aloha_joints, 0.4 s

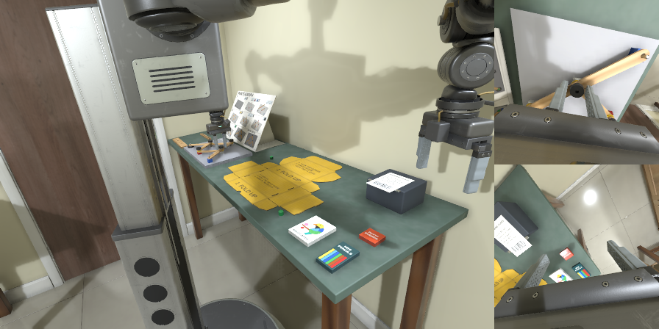R joints 91 25 -107 89 -73 1 154, 553 -212 1000, 0 0 -100, 0 -100 0, 110. L joints 35 97 -112 105 -13 -9 -162, 104 623 855, 0 0 -100, -95 -32 0, 33. Torso joints 873. Base. Camera 113 -646 1261, 8 92 -38, 99 -13 -10
[0.603, 1.697, -1.947, 1.841, -0.230, -0.162, -2.831, 0.30, 1.584, 0.445, -1.874, 1.557, -1.273, 0.016, 2.684, 1.00, 0.873, 0.000, 0.000, 0.000]

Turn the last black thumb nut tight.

[0.603, 1.697, -1.952, 1.838, -0.227, -0.159, -2.648, 0.30, 1.584, 0.445, -1.874, 1.557, -1.273, 0.016, 2.684, 1.00, 0.873, 0.000, 0.000, 0.000]
